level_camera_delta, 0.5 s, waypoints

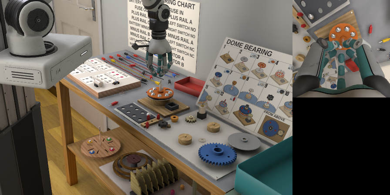R 52 538 1413, 1 100 0, 70 0 72, 25, tips 0 -20 147, 19 -7 147, 12 17 147, -12 17 146, -19 -6 147. Base. Camera 682, 0 42 91, 100 0 0

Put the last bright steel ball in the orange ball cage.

R458597374500499500499i500500500m500500500r500500500l500500500
